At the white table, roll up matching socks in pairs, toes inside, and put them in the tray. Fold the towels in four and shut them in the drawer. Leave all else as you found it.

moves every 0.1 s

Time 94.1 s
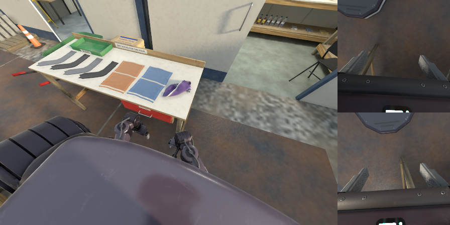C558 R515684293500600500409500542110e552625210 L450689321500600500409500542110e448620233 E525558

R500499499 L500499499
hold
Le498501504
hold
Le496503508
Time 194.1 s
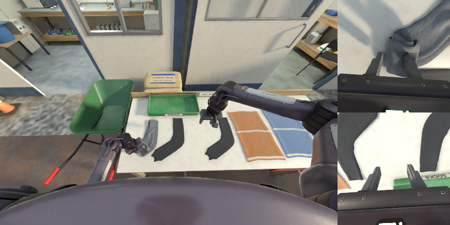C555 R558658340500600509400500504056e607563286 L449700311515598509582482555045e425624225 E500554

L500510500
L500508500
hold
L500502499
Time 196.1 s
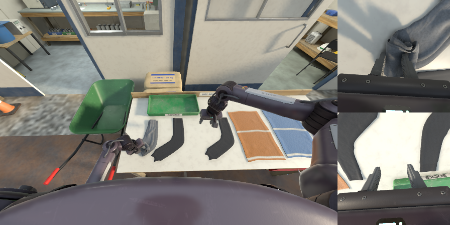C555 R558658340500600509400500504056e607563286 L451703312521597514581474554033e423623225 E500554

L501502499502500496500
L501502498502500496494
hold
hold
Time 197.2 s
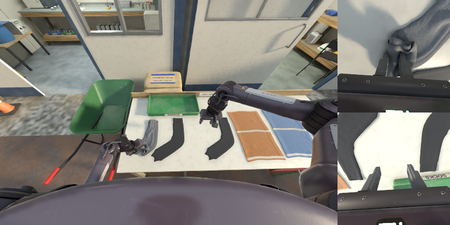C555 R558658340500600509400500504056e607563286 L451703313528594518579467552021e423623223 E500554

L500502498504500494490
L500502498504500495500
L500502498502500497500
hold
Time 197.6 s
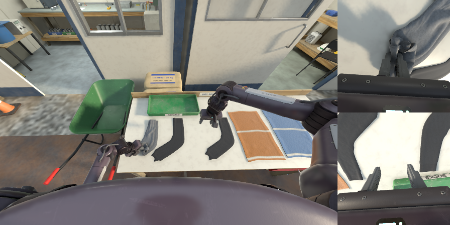C555 R558658340500600509400500504056e607563286 L451703313534591523576459550012e422622221 E500554

hold
hold
L501501498500500500503
hold
hold
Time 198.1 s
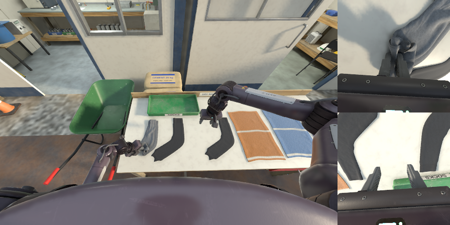C555 R558658340500600509400500504056e607563286 L451703313534591523576459550012e422622221 E500554

hold
L500502498499500500493
L500502498499500500493
L500502498500500500493
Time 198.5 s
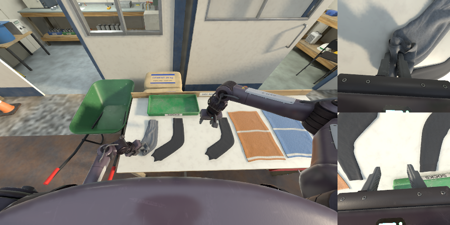C555 R558658340500600509400500504056e607563286 L451703313534591523576459550015e422622221 E500554

hold
hold
hold
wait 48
L500499498498501502500
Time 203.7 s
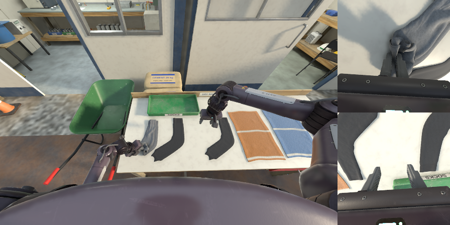C555 R558658340500600509400500504056e607563286 L451703313534591523576459550008e422622221 E500554

L500496498496501504500
L501492499494500507500e507503508
L502488499493500510500
L504487500492498511500
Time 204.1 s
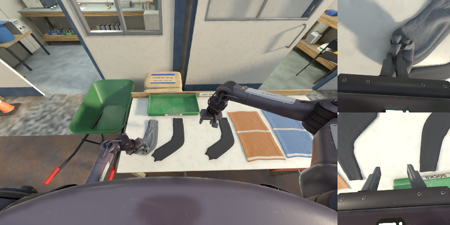C555 R558658340500600509400500504056e607563286 L452699313523596514580473553007e424623223 E500554

L505488502492496511500
L506489503492495511500
L507489503492494511500
L508490504491494511500
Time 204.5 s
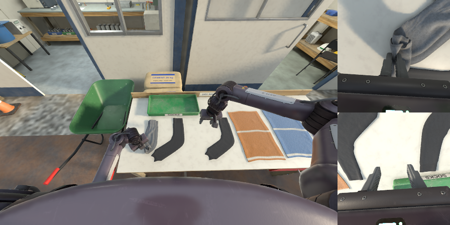C555 R558658340500600509400500504056e607563286 L455695314506600503578494562007e430625230 E500554

L508491504491493511500
L508494505491492510500
L507497507491492509500
L507498508490491509500
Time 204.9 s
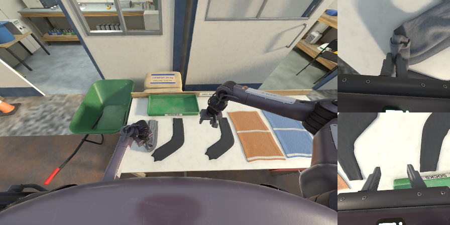C555 R558658340500600509400500504056e607563286 L458693317491599489569514570007e439626240 E500554

L507498508490491509500
L508499508490491509500
L508500508491490508500
L506501508491491508500
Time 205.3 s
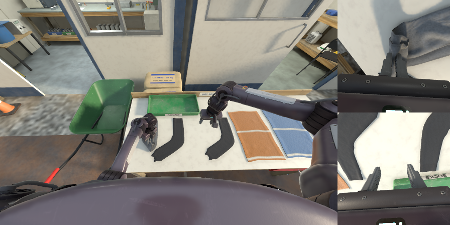C555 R558659340500600509400500504056e607563285 L462693321481594472555534576007e445623253 E500554

L504503508491491507500
L503505509491491505500
L502507509491491505500
L502507509491491505500
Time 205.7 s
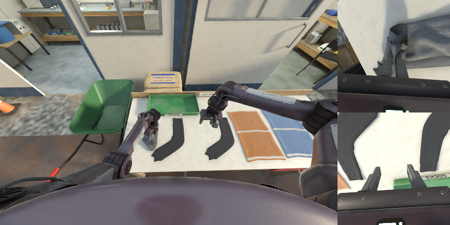C555 R558658340500600509400500504056e607563285 L464695325477587456541550576007e449617269 E500554

L502507508492492504500
L502505506494494503500
L500503503496496503500
hold
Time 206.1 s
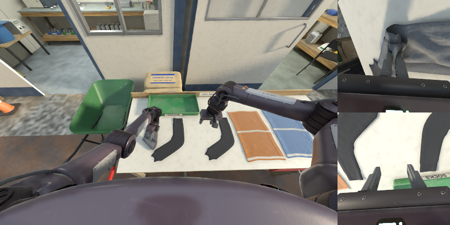C555 R558659339500600508400500504056e607563285 L465698328477581446532558575007e453604285 E500554

L498499497
hold
hold
hold
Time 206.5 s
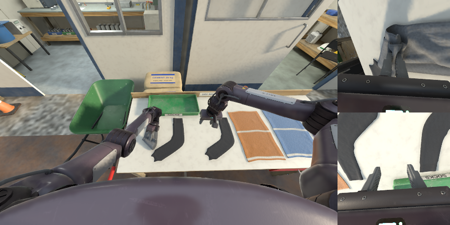C555 R558658339500600509400500504056e607563285 L465698329477581447532558575007e453604286 E500554

hold
L498497497
L497496496
hold
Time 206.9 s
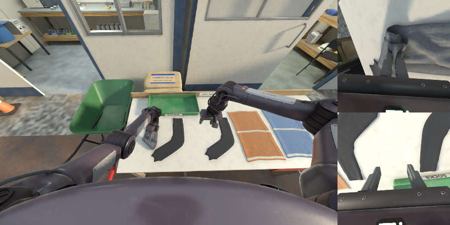C555 R557659339500600508400500504056e607563285 L464697328477582447532558575007e452605285 E500554

hold
hold
hold
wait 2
L499500497500499500500
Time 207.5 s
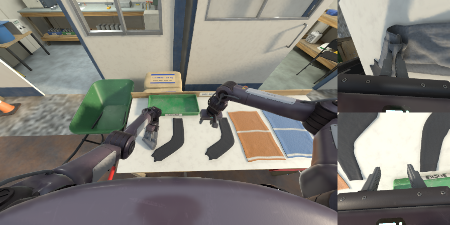C555 R558659339500600508400500504056e607563285 L464698328477581447532558575007e452605285 E500554

L499502497501498500500
hold
hold
L499498498
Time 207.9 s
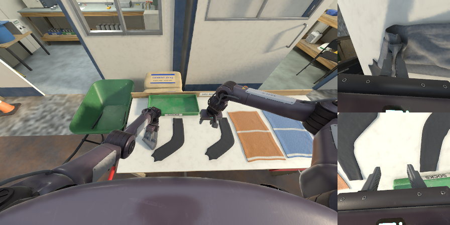C555 R558659339500600509400500504056e607563285 L464698328478582447531557576007e452605285 E500554

hold
hold
hold
L499499497500500500515
hold
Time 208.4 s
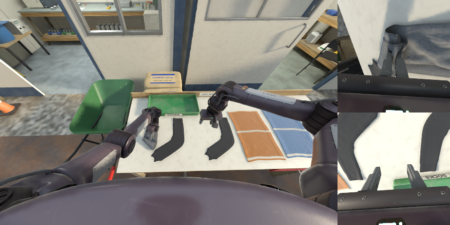C555 R558658339500600509400500504056e607563285 L464699328478582447531558576007e452604286 E500554

hold
hold
hold
hold
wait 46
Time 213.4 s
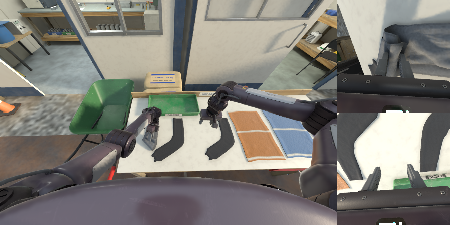C555 R558659339500600509400500504056e607563285 L464699328478582447531558576022e452604286 E500554

L500495498502500498500
L500491500504501498500
L500487502507501497500
L501483504509500496500
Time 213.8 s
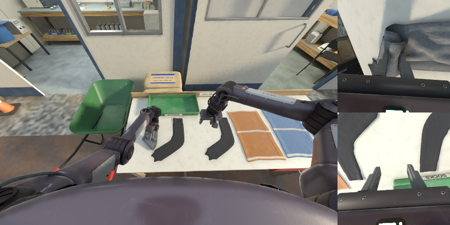C555 R557659339500600508400500504056e607563285 L465695329480586452533552579022e450610279 E500554

L500484501511501495500
L500487499512502494500
L499489497513503494500
L498490495514503494500
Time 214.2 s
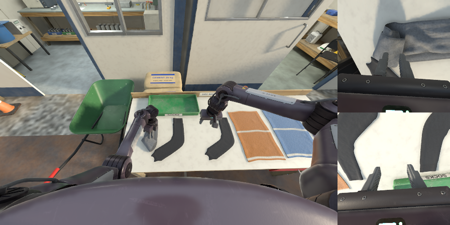C555 R558658340500600509400500504056e607563285 L465689330487594469539534586022e449619264 E500554

L498491494514503493500
L497492493513503493500
L495495490513504493500
L494499487513505493500
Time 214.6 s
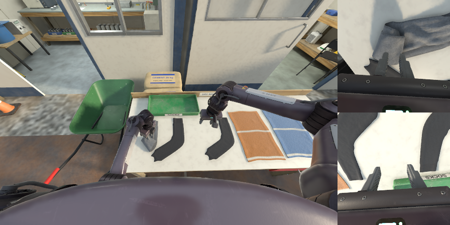C555 R558659340500600508400500504056e607563285 L464686327496599490546511588022e446624249 E500554

L493501485513505493500
L492501484512505493500
L491501484512505493500
L492501485512505493500
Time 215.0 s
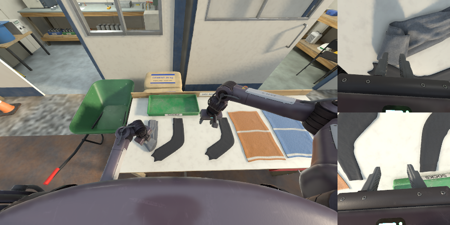C555 R558658340500600509400500504056e607563286 L461687321506599509553489584022e436626233 E500554

L494501488509504494500
L496501492506503496500
L498500496
hold
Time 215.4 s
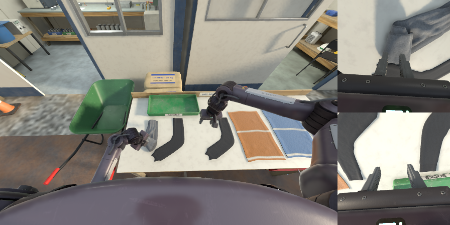C555 R558658340500600509400500504056e607563286 L460687318513597519555477580022e428624226 E500554

hold
hold
hold
hold
L499500499
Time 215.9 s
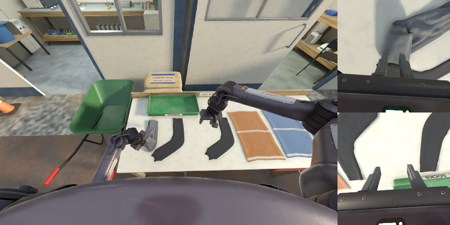C555 R558658340500600509400500504056e607563286 L459687318513597519555477580022e428624226 E500554

L499501500
hold
hold
hold
R499500499 L500499499
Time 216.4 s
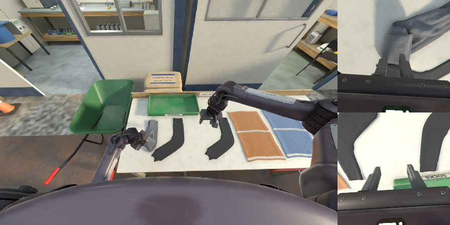C555 R558659340500600508400500504056e607563286 L459687318513597519555477580022e428624226 E500554

R499503499e498505501 Le507506501
R500508499e499510501 L500498499e512512501
R500512499e499514501 Le515516501
R500514499e499516501 Le520518502
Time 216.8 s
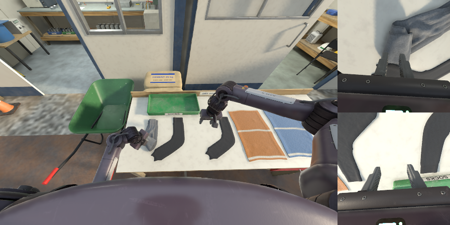C555 R558659340500600509400500504056e607564286 L460683318513597519555477580022e432625225 E500554

R499516498e499517501 Le524520503
R499517498e499518501 Le528520504
R500516499e499517501 L499500499e529518504
R500514499e499516501 Le527515505
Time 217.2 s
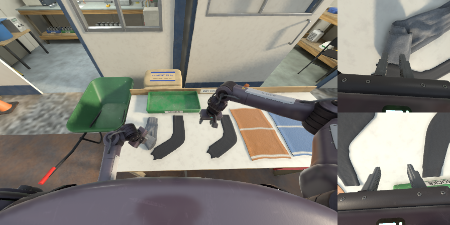C555 R558659340500600508400500504056e607563286 L459676318513597519555477580022e443625225 E500554

R499510499e498512501 Le522511505
R499507499e498508502 L500500499e515507505
Re498504502
hold
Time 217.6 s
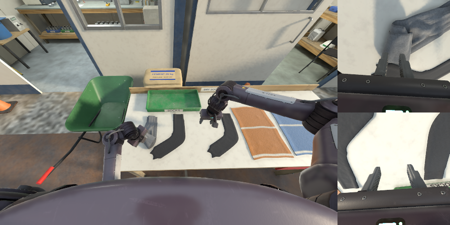C555 R558658340500600508400500504056e607563286 L459672318513597519555477580022e450625226 E500554

hold
hold
hold
L499503499500502500526
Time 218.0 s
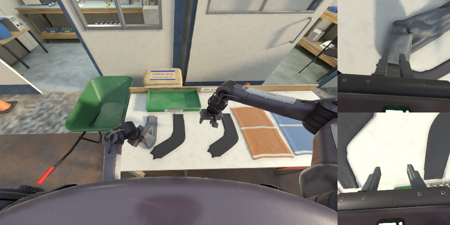C555 R558658340500600509400500504056e607563286 L460672318513597519555477580022e450625226 E500554

L498507499500504500500
L498510500500506499500
L498512500500507499500
L498513499500508500500
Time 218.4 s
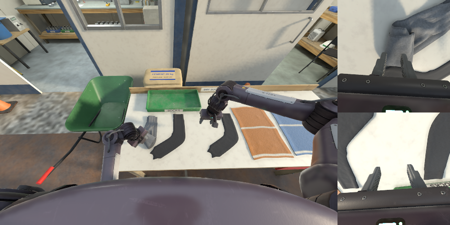C555 R558658340500600509400500504056e607563286 L459676318515597517562477575036e446626227 E500554

L498514499500507500500
L498514500500505500500
L499514500501504500500
L500514500
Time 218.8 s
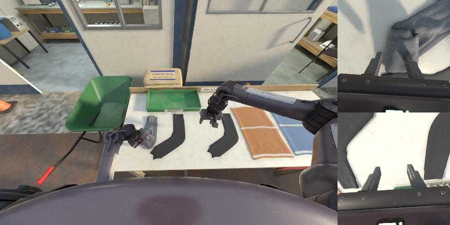C555 R558658340500600509400500504056e607563286 L459682318516597516568477570048e436626228 E500554

L501513500
L501510500
L500508500
hold
